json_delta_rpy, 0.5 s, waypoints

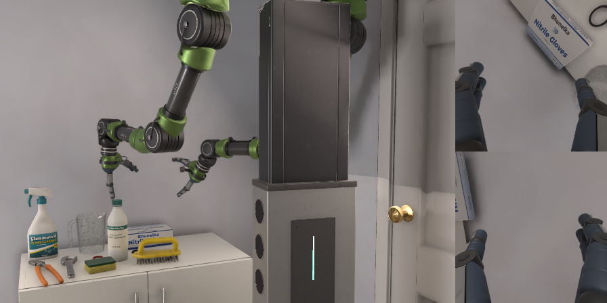R 664 211 281, 82 51 -26, 29 3 96, 126, tips 0 -75 146, 12 74 147, -12 74 147. L 637 438 273, 50 -40 -77, -50 59 -63, 126, tips 0 75 145, 12 -74 147, -12 -74 147. Camera -1190 502 524, 96 -26 -7, -26 -96 0

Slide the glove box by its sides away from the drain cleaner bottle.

{"right": {"position": {"x": -2.0, "y": 10.6, "z": 10.3}, "rotation": {"roll": 1.6, "pitch": -5.0, "yaw": 1.6}, "thumb": {"thumb_x": 0.0, "thumb_y": 0.1, "thumb_z": 0.0}, "index": {"index_x": 0.0, "index_y": -0.1, "index_z": 0.0}, "middle": {"middle_x": 0.0, "middle_y": -0.1, "middle_z": 0.0}}, "left": {"position": {"x": 18.5, "y": -21.4, "z": 7.8}, "rotation": {"roll": -0.4, "pitch": -3.1, "yaw": -2.6}}}
